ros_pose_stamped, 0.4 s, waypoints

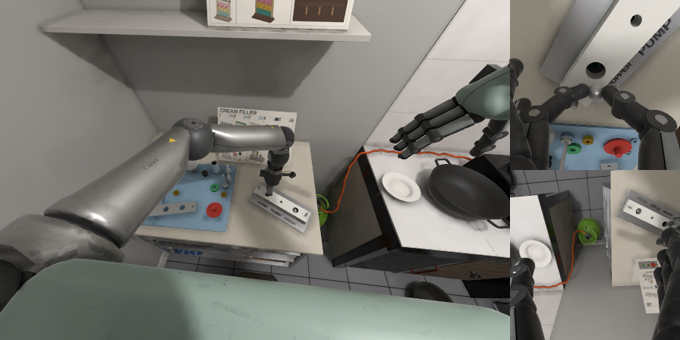R 409 -346 1360, 0 0 -100, 0 100 0, 126, tips 0 -75 145, 23 74 147, 0 74 147, -23 74 147. L 540 -17 921, -1 9 -100, -100 -5 0, 12, tips 0 16 144, 23 -78 145, 0 -13 146, -23 -79 145. Base. Camera 129 3 1609, 60 6 -80, 10 -99 0
right_pose: {position: {x: 0.4091, y: -0.3457, z: 1.3598}, orientation: {x: -0.001, y: -1.000, z: -0.001, w: 0.001}}
right_gripper: {position: 0.1261}
right_thumb: {thumb_x: 0.0000, thumb_y: -0.0753, thumb_z: 0.1451}
right_index: {index_x: 0.0230, index_y: 0.0737, index_z: 0.1467}
right_middle: {middle_x: 0.0000, middle_y: 0.0737, middle_z: 0.1467}
right_ring: {ring_x: -0.0230, ring_y: 0.0737, ring_z: 0.1467}
left_pose: {position: {x: 0.5396, y: -0.0170, z: 0.9208}, orientation: {x: -0.723, y: 0.690, z: 0.035, w: 0.030}}
left_gripper: {position: 0.0120}
left_thumb: {thumb_x: 0.0000, thumb_y: 0.0162, thumb_z: 0.1443}
left_index: {index_x: 0.0230, index_y: -0.0777, index_z: 0.1447}
left_middle: {middle_x: 0.0000, middle_y: -0.0134, middle_z: 0.1458}
left_ring: {ring_x: -0.0230, ring_y: -0.0786, ring_z: 0.1447}
base: {forward: 0.0000, left: 0.0000, turn_left: 0.000}

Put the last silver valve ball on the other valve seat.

right_pose: {position: {x: 0.4094, y: -0.3440, z: 1.3601}, orientation: {x: 0.000, y: -1.000, z: 0.000, w: 0.001}}
right_index: {index_x: 0.0230, index_y: 0.0736, index_z: 0.1468}
right_middle: {middle_x: 0.0000, middle_y: 0.0736, middle_z: 0.1468}
right_ring: {ring_x: -0.0230, ring_y: 0.0736, ring_z: 0.1468}
left_pose: {position: {x: 0.5401, y: -0.0182, z: 0.8970}, orientation: {x: -0.722, y: 0.690, z: 0.032, w: 0.030}}
left_gripper: {position: 0.0000}
left_thumb: {thumb_x: 0.0000, thumb_y: 0.0085, thumb_z: 0.1413}
left_index: {index_x: 0.0230, index_y: -0.0775, index_z: 0.1447}
left_middle: {middle_x: 0.0000, middle_y: -0.0016, middle_z: 0.1409}
left_ring: {ring_x: -0.0230, ring_y: -0.0786, ring_z: 0.1446}
